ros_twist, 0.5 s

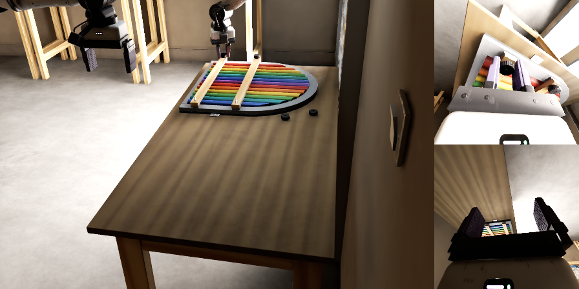R 443 74 298, 0 0 -100, 0 -100 0, 94. L -341 159 57, 0 0 -100, -37 93 0, 26. Base. Camera 1387 594 669, -83 -23 -50, -24 97 -6

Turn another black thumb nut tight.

right_twist: {linear: {x: 0.000, y: 0.000, z: 0.000}, angular: {x: 0.00, y: 0.00, z: 0.00}}
right_gripper: {position: 0.094}
left_twist: {linear: {x: 0.000, y: -0.001, z: 0.000}, angular: {x: 0.00, y: 0.00, z: -0.79}}
left_gripper: {position: 0.016}
cmd_vel: {linear: {x: 0.000, y: 0.000}, angular: {z: 0.000}}
